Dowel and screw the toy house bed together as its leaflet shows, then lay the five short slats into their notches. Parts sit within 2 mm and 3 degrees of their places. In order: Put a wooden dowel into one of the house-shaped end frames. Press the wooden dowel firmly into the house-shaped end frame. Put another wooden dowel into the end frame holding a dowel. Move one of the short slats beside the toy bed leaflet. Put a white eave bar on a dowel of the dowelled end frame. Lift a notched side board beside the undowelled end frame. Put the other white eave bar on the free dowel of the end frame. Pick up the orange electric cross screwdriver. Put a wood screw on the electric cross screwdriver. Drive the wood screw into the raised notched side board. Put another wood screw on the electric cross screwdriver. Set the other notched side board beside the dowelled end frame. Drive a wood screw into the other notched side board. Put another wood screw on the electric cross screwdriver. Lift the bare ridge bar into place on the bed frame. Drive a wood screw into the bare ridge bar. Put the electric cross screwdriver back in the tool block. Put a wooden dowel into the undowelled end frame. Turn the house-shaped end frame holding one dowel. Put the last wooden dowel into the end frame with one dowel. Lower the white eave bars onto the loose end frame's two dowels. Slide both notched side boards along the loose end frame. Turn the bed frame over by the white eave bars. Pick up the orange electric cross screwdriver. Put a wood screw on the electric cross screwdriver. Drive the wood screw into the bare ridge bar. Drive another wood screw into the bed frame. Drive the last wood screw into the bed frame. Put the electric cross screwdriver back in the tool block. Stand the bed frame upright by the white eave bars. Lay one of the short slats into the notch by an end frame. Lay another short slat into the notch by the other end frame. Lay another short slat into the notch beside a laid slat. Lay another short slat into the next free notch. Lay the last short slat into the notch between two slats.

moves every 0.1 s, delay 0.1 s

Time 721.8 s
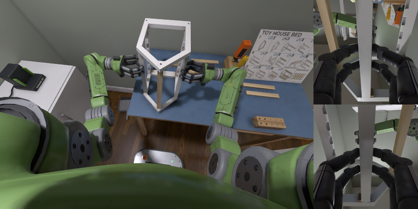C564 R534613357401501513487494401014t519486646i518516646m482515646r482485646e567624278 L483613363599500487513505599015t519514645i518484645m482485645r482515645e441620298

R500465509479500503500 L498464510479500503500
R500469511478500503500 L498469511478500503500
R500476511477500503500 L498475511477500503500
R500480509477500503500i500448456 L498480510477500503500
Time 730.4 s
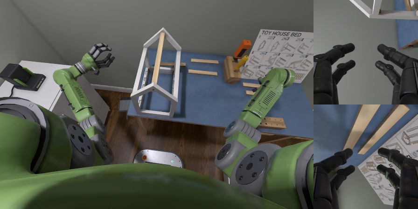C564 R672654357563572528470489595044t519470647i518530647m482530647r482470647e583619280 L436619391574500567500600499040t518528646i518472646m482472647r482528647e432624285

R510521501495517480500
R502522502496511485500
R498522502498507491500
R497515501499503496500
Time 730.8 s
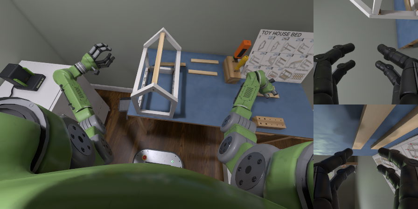C564 R676662357581558512486500599044t519470647i518530647m482530647r482470647e582619285 L436619391574500567500600499040t518528646i518472646m482472647r482528647e433624285

R498506500
R499501499
hold
hold
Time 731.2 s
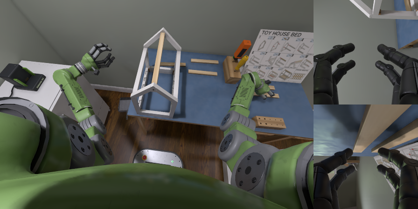C564 R675664357582556510487500599044t519470647i518530647m482530647r482470647e582618287 L436619391574500567500600500040t518528646i518472646m482472647r482528647e433624285

hold
R499500499 L500500500
R499500499
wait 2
R499504500500501500500
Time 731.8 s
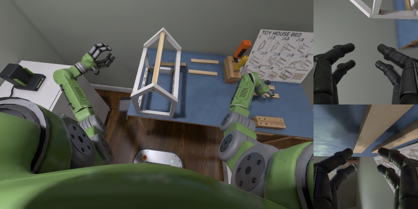C564 R675665357582556510487500599044t519470647i518530647m482530647r482470647e582618287 L436619392574500567500600500040t518528646i518472646m482472647r482528647e433624285

R498509500
R499511499
R500510499501500499500
R500508499
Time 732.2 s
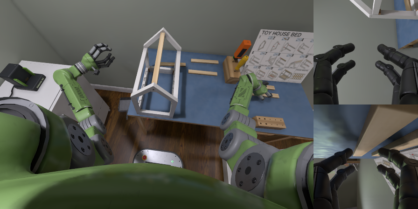C564 R675669358582556510488500599044t519470647i518530647m482530647r482470647e582618288 L436619392574500567500600500040t518528646i518472646m482472647r482528647e433624285

R499505499
hold
Rt500501500
hold
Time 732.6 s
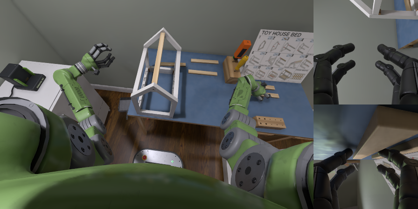C564 R675670358583555510488500599044t518470647i518530646m482530647r482470647e582618288 L436619392574500567500600500040t518528646i518472646m482472647r482528647e433624286

Rt500506500i500495500m500494500r500506500
Rt500511500i500489500m500488500r500511500
Rt500512500i500488500m500487500r500512500
Rt500512500i500488500m500489500r500512500
Rt500501500i500500499r500505500
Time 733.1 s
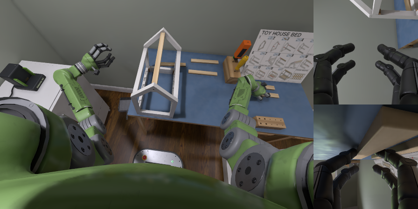C564 R675670358583555510488500599029t518479647i518523647m482519647r482480647e582618288 L436619392574500567500600500040t518528646i518472646m482472647r482528647e433624285

Rt500503499i500497499m500498499r500501499
Rt500518492i500474489m500478489r500521490
Rt500532483i500455475m500461474r500539475
Rt500542472i500444457m500453459r500548460
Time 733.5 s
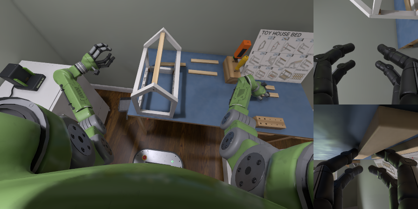C564 R675670358583555510488500599025t518481646i518522646m482504641r482494642e582618288 L436619392574500567500600500040t518528646i518472646m482472647r482528647e433624285

Ri500445458m500461466r500539466
R500499498i500445458m500462467r500539467 L500499499
R500497498m500462468
R500492499t501540474
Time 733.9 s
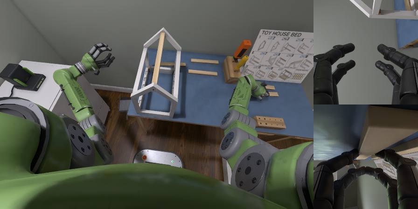C564 R675670357582556510488500599023t518482646i518522646m482503640r482495641e582618288 L436619392574500567500600500040t518528646i518472646m482472647r482528647e433624285

R500486500t501535479i500449466m500467475r500535474
R500481499t500530484i500455474m500473482r500528481
R499477498t499525489i500462482m500480489r500521488
R500480499t499520492i500468487m500485493r500515493
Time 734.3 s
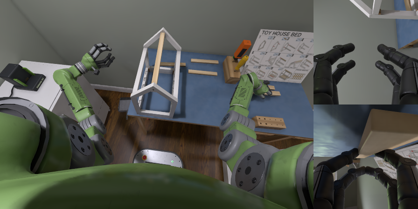C564 R675664358582556510488500599024t519482646i518522646m482504641r482494641e581618287 L436619392574500567500600500040t518528646i518472646m482472647r482528647e432624285

R500490500
hold
hold
Ri500471487m500485492
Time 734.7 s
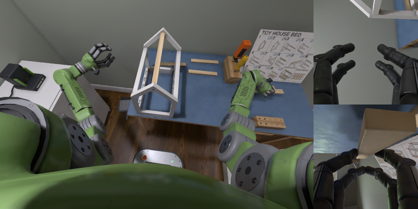C564 R675661358582556510488500599024t518481647i518521646m482504642r482494642e581618287 L436619392574500567500600500040t518528646i518472646m482472647r482528647e432624285

R500494498500497500500t501521492i500472488m500486493r500514493
R499485498500492500500t501520492m500487493
R497479497501485501500
R494477495501477501500i500473489r500513493
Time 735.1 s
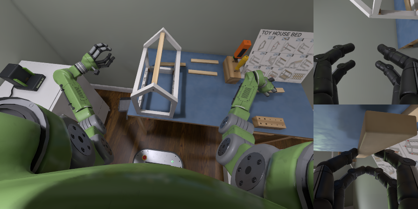C564 R674656358580556520476500597025t519481647i518521646m482504642r482494643e580621281 L436619391574500567500600500040t518528646i518472646m482472647r482528647e432624285

R489478492501471500500t500523490i500469486m500483491r500518491
R483480491502469499500t499526487i500464482m500479487r500522487
R475483490502469500500t499529485i500460479m500475484r500525484e489515466
R468486489502469500500t500532483i500457475m500472481r500529481e488513471
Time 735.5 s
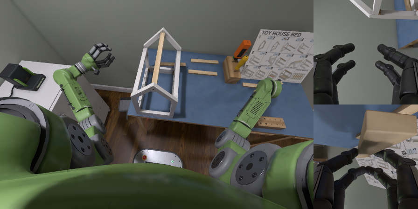C564 R666647356564556553437498578024t518481647i518521646m482504642r482494642e575628267 L436619392574500567500600500040t518528646i518472646m482472647r482528647e432624286

R463488488502468500500t500535481i500453471m500469477r500532477e488510473
R458491487502468500500t500536479i500451468m500467474r500534474e489507477
R454493486501468500500m500468475r500533475e489505480
R450496486501468501500t500535480i500452469e490504484
